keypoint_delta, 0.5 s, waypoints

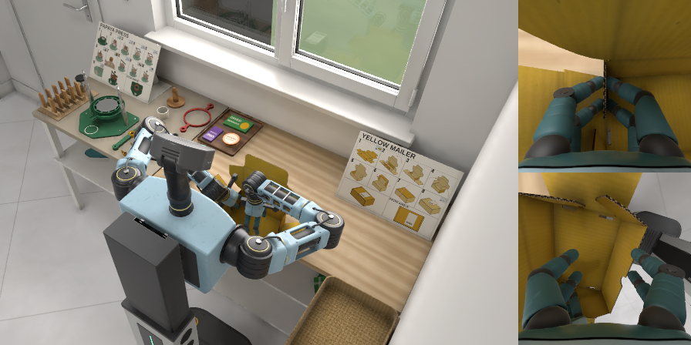R 28 1391 1064, 4 100 2, -30 3 -95, 70, tips 18 -43 131, 19 43 131, -19 44 131, -19 -43 131. L -54 1444 1215, 33 81 48, 82 0 -57, 0, tips 18 6 130, 19 -6 130, -19 -6 130, -19 6 130. Base. Camera 1492, 2 72 69, 100 -3 0

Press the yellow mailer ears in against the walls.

R520489491475499508547501509t501500500i500499500m500500500r500500500 L500501500501500501501500501t500479488i500533476m500533476r500468477 B500500500
